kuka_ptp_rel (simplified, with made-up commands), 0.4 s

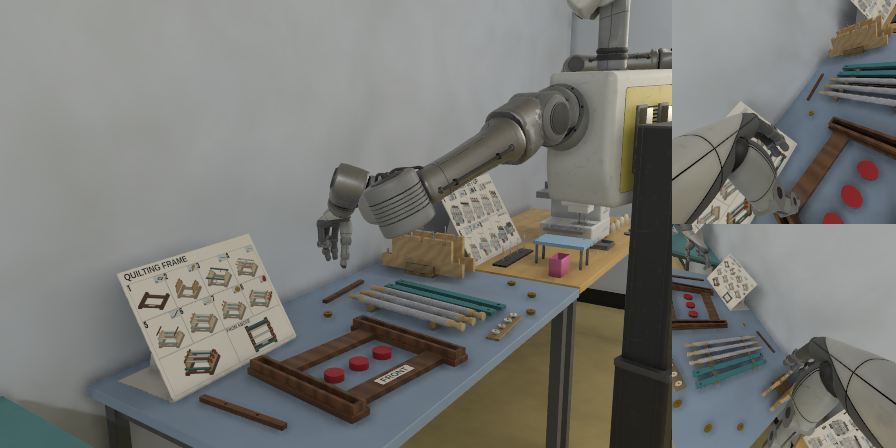R joints 34 104 -26 119 112 -52 -10, 532 -430 534, 0 0 -100, 77 64 0, 104, tips 9 -10 133, 25 112 135, 6 113 135, -11 113 131. L joints -2 73 -17 127 45 -54 33, 505 418 297, 0 0 -100, -97 24 0, 61, tips 12 -12 134, 25 -89 136, 6 -89 135, -11 -44 72. Torso joints 933. Base. Camera -725 1384 739, 77 -60 -22, -62 -78 -3

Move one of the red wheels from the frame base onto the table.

L: PTP_REL {A1 -1.32, A2 -8.39, A3 -7.35, A4 -6.60, A5 -7.69, A6 6.52, A7 -6.59}
